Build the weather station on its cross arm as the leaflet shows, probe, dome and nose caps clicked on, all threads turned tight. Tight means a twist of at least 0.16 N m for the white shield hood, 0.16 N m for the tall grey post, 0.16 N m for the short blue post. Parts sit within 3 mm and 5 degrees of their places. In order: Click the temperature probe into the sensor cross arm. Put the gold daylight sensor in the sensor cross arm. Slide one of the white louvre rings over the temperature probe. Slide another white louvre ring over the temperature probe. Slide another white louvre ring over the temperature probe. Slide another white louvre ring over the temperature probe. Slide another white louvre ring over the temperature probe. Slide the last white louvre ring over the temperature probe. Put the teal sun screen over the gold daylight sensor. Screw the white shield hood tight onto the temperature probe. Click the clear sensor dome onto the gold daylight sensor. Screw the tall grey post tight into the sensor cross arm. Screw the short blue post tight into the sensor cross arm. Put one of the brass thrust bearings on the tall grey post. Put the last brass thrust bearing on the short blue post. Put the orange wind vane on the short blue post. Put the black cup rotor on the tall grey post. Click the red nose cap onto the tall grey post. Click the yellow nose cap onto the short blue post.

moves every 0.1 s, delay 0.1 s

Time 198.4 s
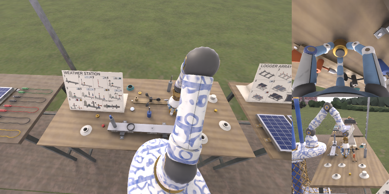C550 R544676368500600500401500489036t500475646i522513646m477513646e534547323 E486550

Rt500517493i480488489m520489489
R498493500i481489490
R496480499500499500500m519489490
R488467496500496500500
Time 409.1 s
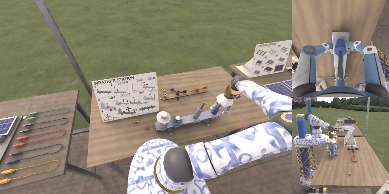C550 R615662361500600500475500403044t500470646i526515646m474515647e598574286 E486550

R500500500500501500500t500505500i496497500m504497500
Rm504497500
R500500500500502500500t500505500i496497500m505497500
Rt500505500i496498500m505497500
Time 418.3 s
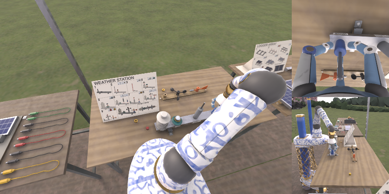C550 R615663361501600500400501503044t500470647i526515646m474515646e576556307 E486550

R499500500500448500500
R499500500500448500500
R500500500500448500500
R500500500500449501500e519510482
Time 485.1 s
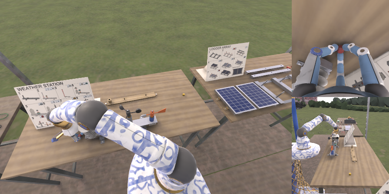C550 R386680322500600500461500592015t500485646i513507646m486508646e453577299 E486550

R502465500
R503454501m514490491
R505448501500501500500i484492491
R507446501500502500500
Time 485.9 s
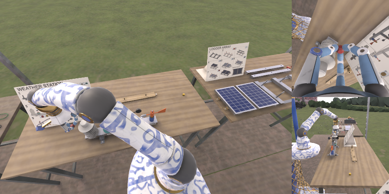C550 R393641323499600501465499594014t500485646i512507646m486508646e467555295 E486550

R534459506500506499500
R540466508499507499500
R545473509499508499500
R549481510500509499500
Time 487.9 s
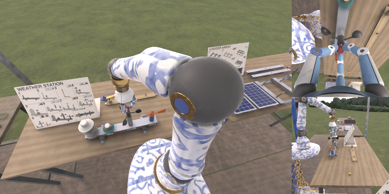C550 R470624338500600501512499599014t500485646i512507646m486508646e515528280 E486550

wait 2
R499504501
R499509501
R499509501
R500507501
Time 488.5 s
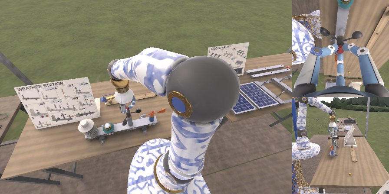C550 R469626338500600501512499599014t500485646i512507646m486508646e514529281 E486550

R500507500
R500508500i485492492m515489490
R500505500
hold
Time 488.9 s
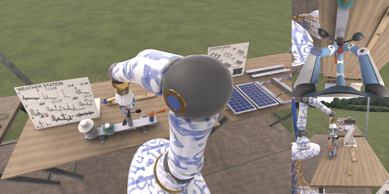C550 R469630339500600501512499599014t500485646i512507646m486508646e513529283 E486550

hold
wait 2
R500502500t500518490i478488485m522486484
R500504500t500522488i474486481m527483480
R500505500t500522487m527483479
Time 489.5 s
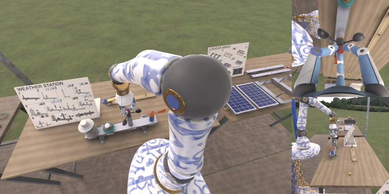C550 R469630339500600501512499599014t500485646i512507646m486508645e513529283 E486550

R500506500i474486481
R501507500i475486482
R501508500
hold
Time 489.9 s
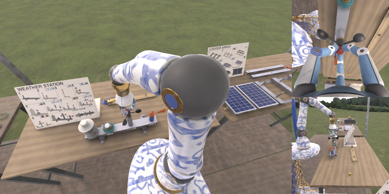C550 R469631339500600501512499599012t500486645i511506645m487507645e512529283 E486550

hold
R500504500t500516491i480489487m521488487
R500501500499501500500t500506498i493496497m508496497
Rt500499500i500500501m500499500
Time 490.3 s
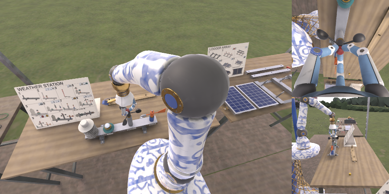C550 R469631339500600501512499599013t500486645i511506645m486508645e513529283 E486550

R501501500500500500500t500499500i501500500m499500500
Rt500498499i501501499
R500499500i501501499m499501499
R501488501t500494500i505504500m495503500
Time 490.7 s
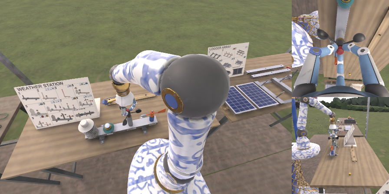C550 R469631338500600500513500599017t500483645i514507645m485509646e513529283 E486550

R504477503t500493501i508505501m493504501
R518477512500501500500
R532485522500503500500t500497501m498501501
R540498528499504500500
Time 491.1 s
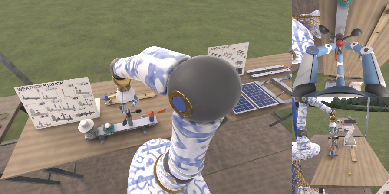C550 R474623342499600501514500599032t500476646i521512646m479512646e517528281 E486550

R543508530500504499500
R543514530500504499500
R542517529500504499500
R541519529500504499500
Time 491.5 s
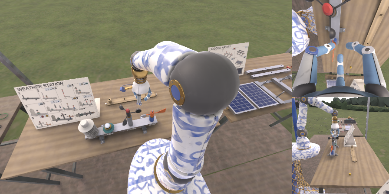C550 R493627355500600499520501598033t500476647i522512646m479512647e515530288 E486550

R541520529501504499500
R542520528501504500500
R542521527500504500500e494511529
R540522527500504499500
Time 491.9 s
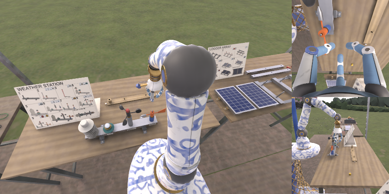C550 R511635368499600499526501597033t500476647i522512646m479512647e513534300 E486550

R539522528501504499500
R541522528501504500500
R541523528501503500500m499500500
R540523527501504499500
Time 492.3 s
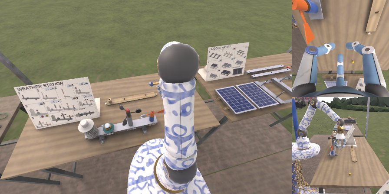C550 R528645380499600499531501595033t500476647i522512646m479512647e515541316 E486550

R539523527501504499500
R539523527501504500500
R539524527501504500500
R539524527501503500500
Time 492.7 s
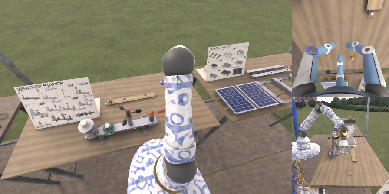C550 R546655392500600499537501593034t500475647i522512646m478512647e522552330 E486550

R539523528501503500500
R540523528501504499500
R538523527501504499500
R534521525501504500500
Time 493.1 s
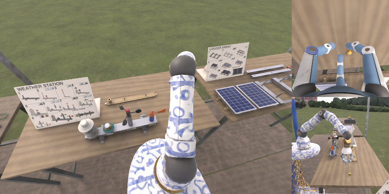C550 R563665404500600499542501591034t500475647i522512646m478512647e532568342 E486550

R529517521501503500500
R520511515501502500500
R511506509
R505502504
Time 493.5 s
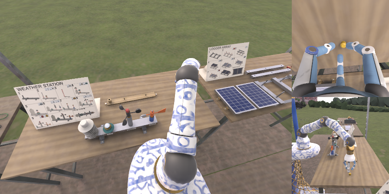C550 R574672412500600499545501589034t500475647i522512646m478512647e540579347 E486550

hold
R499500500
hold
hold
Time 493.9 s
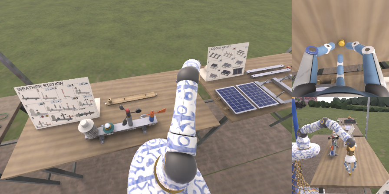C550 R575672413500600499546501589034t500475647i522512646m478512647e540580347 E486550

hold
hold
R499504501
R499510502
R499515503501500500500
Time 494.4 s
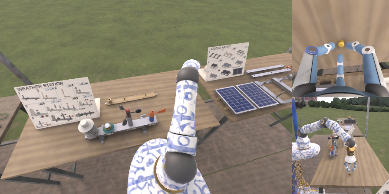C550 R575674413500600499545501589034t500475647i522512646m478512647e540581348 E486550

R499516502
R499513500
R500510500
hold
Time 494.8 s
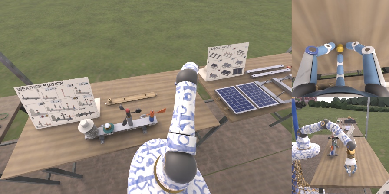C550 R575680414500600500546500589034t500475647i522512646m478512647e540584349 E486550

R500501500
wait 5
Rt500505500i496498500m505498500
hold
Rt500505500m505498500
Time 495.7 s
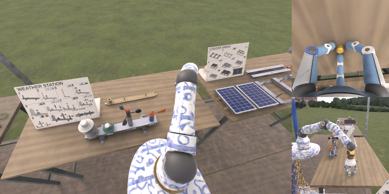C550 R575680414500600500546500589030t500478647i520512646m480511647e541584349 E486550

Rt500505500i496498500m505497500
Rt500505500m505497500
Rt500505500i496498500m505497500
Rt500501500i496498501m501499500
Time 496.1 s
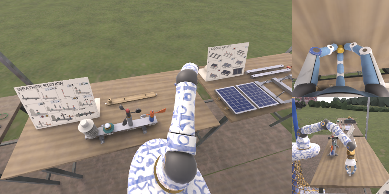C550 R575680414500600500546500589019t500484647i516509646m485509647e541584349 E486550

Rt500499499i496498500
Rt500503499i499499499m503497498
Rt500508497i494497496m510494495
Rt500512495i490494494m515492492
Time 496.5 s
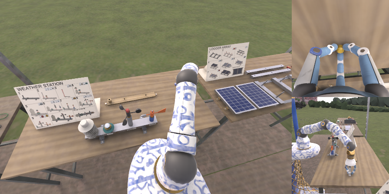C550 R575680414500600500546500589017t500484647i514508647m485509647e540584349 E486550

Rm513492493
R499493499
R498481498
R492469493500498500500
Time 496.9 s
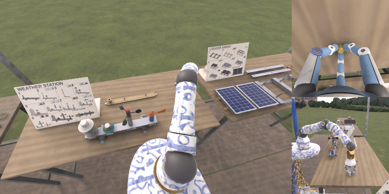C550 R574678413500600500546500589015t500485646i514508646m487509647e540581348 E486550

R483462485500496500500
R476462478500495500500i489494494m512490493
R471466473499494500500t500512495i487493493m514489492
R468470470499494500500t500513494i485492492m516489491e474460474
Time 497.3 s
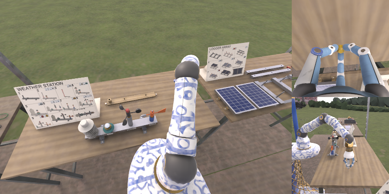C550 R566663406500600501540499592015t500485646i514508646m487508647e532563339 E486550

R466473468499493500500t500514493i485491491m517489490
R465476467499492500500
R465478467499493500500
R463480467499493500500
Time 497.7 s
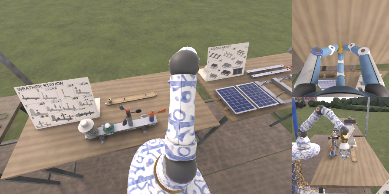C550 R552652392500600501530499596014t500486647i513508646m487508647e523548325 E486550

R463482466499492500500
R463483465498492500500
R462485466498492500500
R461487465499492500500
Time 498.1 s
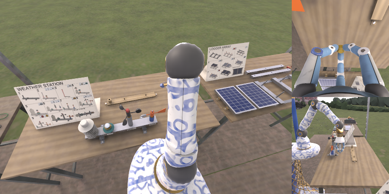C550 R536644377501600501518499598014t500486647i513508646m487508647e518537309 E486550

R461488465499492501500
R462489465499492501500
R462492465499492500500
R462494465499492500500
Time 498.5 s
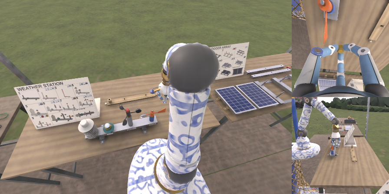C550 R519640361500600501506499600014t500486647i513508646m487508647e517531293 E486550

R464497467499493500500m516488490
R471499474499494501500
R481500483499496501500
R490500491
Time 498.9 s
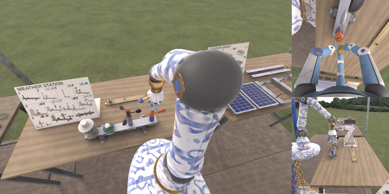C550 R505639349500600501496499600014t500486647i513508646m487508647e519529284 E486550

Rt500510496i490494495m511490493
hold
hold
Rm512492493
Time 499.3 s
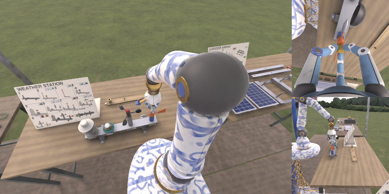C550 R504639347500600500495500600015t500485647i513508646m487507647e519529284 E486550

hold
hold
hold
R501505500
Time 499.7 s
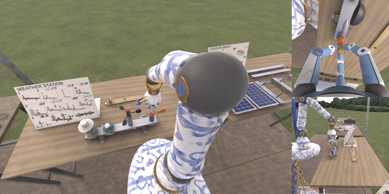C550 R504639347500600500495500600015t500485647i513508646m487508647e519529284 E486550

R502509501
R502509501
R501507500
R500507499
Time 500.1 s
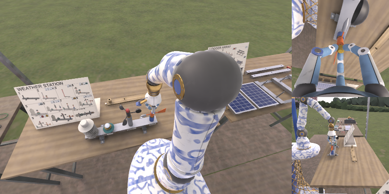C550 R504642347500600500495500600015t500485647i513508646m487508647e518529286 E486550

R500508500
R500506501t500511495i491494495
Rm511492494
Rt500512494i489493494m512491493
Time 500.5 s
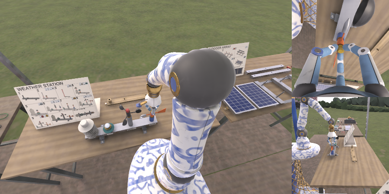C550 R504644347500600500495500600015t500485647i514508646m487508647e517529288 E486550

Rt500511495i490494495m511492494
Rt500512494i490493494
Rt500513493i488492493m513491492
Rt500514492i486491492m515490491
Rm516489491
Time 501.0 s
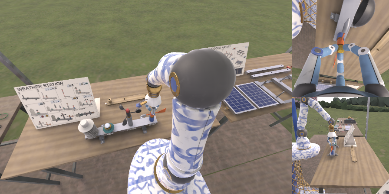C550 R504644347500600500495500600014t500485646i514508646m487507647e517529288 E486550

R500501500t500515493
R500502500t500517491i482489489m519488488
R500504500t500519490i480488487m521487486
R500506500t500521488i477486484m524485483
R500507500t500524486i475485482m526484481
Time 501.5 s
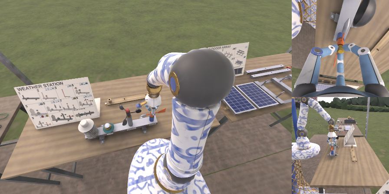C550 R504645348500600500495500600013t500486646i513508645m488507646e517529288 E486550

R500508500t500524485i474484481m527484480
R500508501t500524486
R499508501t500523486i474485481m528484479
hold
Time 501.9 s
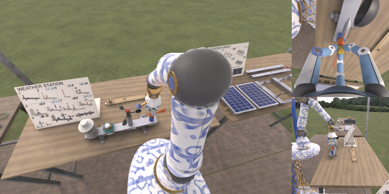C550 R504646348500600500495500600012t500486646i513507645m488506645e516530289 E486550

hold
R499503500t500518490i479488487m521488486
R499500500t500506497i492496496m508496496
R499500501t500499500i500499500m500500501
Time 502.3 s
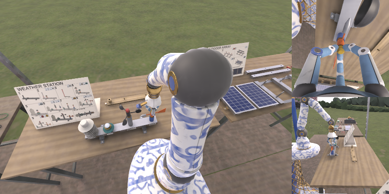C550 R504646347500600500495500600013t500486646i513508645m488506645e517530288 E486550

Rt500499500i501500500m499500500
Rt500499500i501500500m499501500
R500498500t500499500i502501500m499501499
R501487500t500495500i505503500m495504500
R504474501500501500500t500487500i511506501m489508500
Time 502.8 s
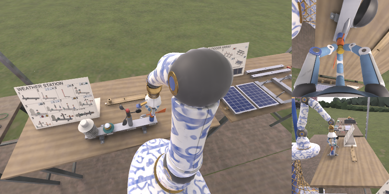C550 R505645347500600500495500600019t500482647i516509646m485507646e518529287 E486550

R512462501500504500500t500484500i513507501m486509501
R519454502500507500500t500489500i509505501m490506501
R524452503500509500500t500496500
R527453503499510499500
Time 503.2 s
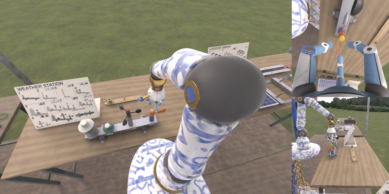C550 R510627348500600501502499600048t500467647i528516647m473516647e524527276 E486550

R527455503499510499500
R526458503500510500500
R520468502500507500500
R513479501499505499500
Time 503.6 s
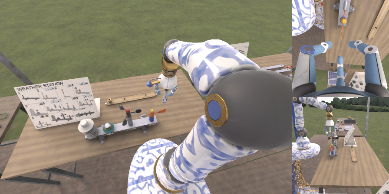C550 R522608349499600501517499599049t500467647i528516647m472516647e528527270 E486550

R506489502
hold
R500500500
hold
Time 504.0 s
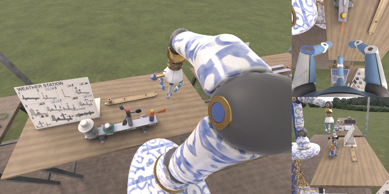C550 R524604350500600500520500598049t500467647i528516647m472516647e528527271 E486550

hold
hold
hold
hold
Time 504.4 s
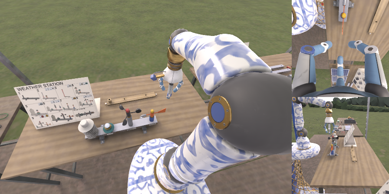C550 R524604349501600500520500598049t500467647i528516647m472516647e528527271 E486550

hold
hold
hold
hold
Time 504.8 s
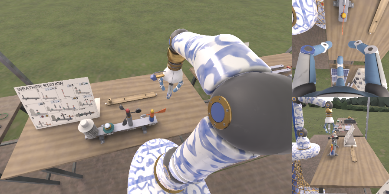C550 R524604349501600500520500598049t500467647i528516647m472516647e528527271 E486550

done
